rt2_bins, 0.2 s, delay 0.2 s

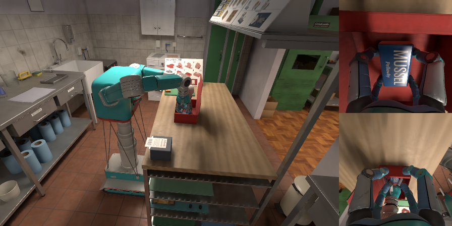R 493 -216 176, 8 25 -97, -71 70 12, 43, tips 0 -28 124, 28 0 123, 0 28 123, -28 0 123. L 517 -40 18, 0 0 -100, -70 -72 0, 81, tips 0 48 123, 46 0 123, 0 -47 123, -48 0 123. Base. Camera 479 -1111 688, -7 85 -52, 100 10 3

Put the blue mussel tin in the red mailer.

0 128 128 128 128 128 128 169 128 128 128 128 128 128 128 128 128 128 128 128 128 128 128 128 128 128 68 128 131 128 133 128 128 128 124 128 124 128 128 128 128 128
